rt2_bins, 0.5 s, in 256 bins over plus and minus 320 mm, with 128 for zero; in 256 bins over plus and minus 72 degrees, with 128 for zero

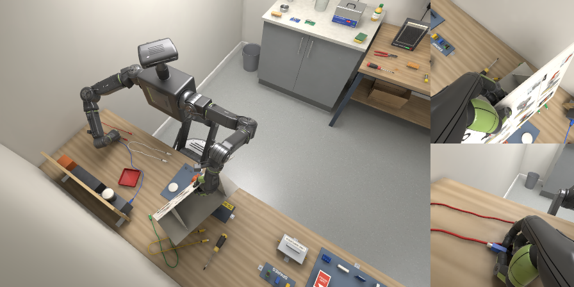R 342 -345 -3, 0 -44 -90, -100 -5 2, 0, tips 18 38 105, 18 61 105, 7 45 63, -10 42 56, -22 42 51. L 412 503 404, 22 -66 -72, -49 -71 50, 0, tips 20 -43 122, 25 -56 124, 6 -53 122, -10 -44 56, -22 -42 51. Base. Camera 652 828 1364, -41 -34 -85, -56 82 -5

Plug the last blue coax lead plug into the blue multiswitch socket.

0 128 128 128 128 128 128 233 127 120 131 127 135 131 128 127 132 128 128 130 128 127 130 128 128 128 128 128 128 255 128 128 128 128 128 128 128 128 128 128 128 128 128 128 128 128 128 128
